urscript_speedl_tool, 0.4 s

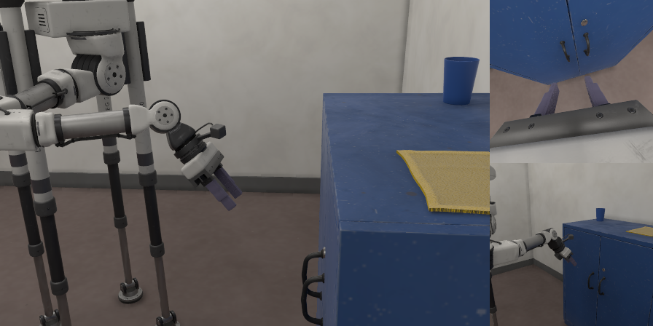R -39 424 930, 61 78 -11, -20 1 -98, 51. Camera 1171, -1 35 94, 100 3 0

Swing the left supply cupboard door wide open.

speedl(in_tool([-0.019, -0.023, 0.226, 0.07, 0.35, -0.09]), a=5)
rq_move(138)
